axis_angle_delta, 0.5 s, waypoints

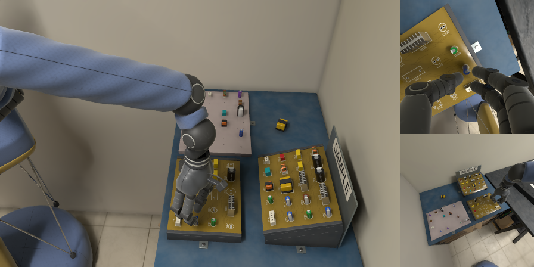R 270 -819 69, -7 0 -100, -99 -10 7, 14, tips 0 -19 177, 15 18 178, -15 17 178. Base. Camera -195 -1270 928, 55 50 -67, 68 -73 0

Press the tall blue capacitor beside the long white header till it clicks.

position: -0.2 -0.1 0.3; rotation: -0.16 0.98 -0.10 0.2; gripper: 1.4; thumb: 0.0 0.0 0.0; index: 0.0 0.0 0.0; middle: 0.0 0.0 0.0
base: 0.0 0.0 0.0
